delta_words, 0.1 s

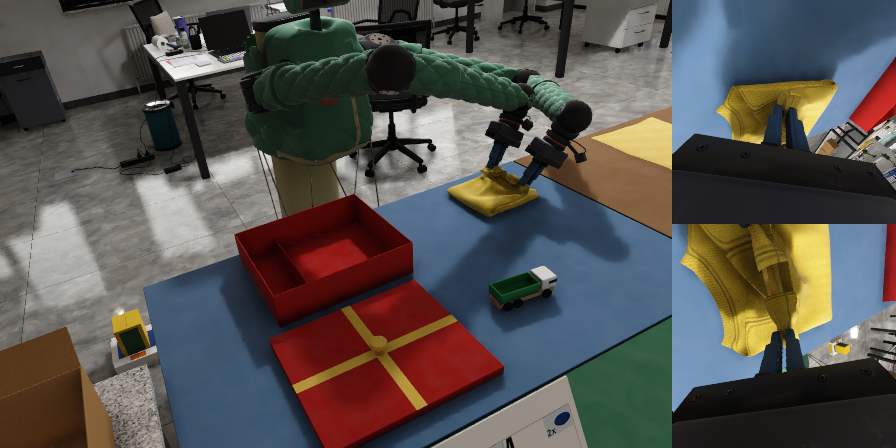R 403 699 1365, -42 83 -37, -75 -55 -36, 7. L 462 699 1244, -56 83 -9, -76 -55 -36, 7. Camera 761, -5 53 84, 99 10 0

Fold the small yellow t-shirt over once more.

R right 5 down 12 away 2 tipleft 1 open 1 L right 5 down 12 away 3 tipnear 1 tipleft 1 open 1
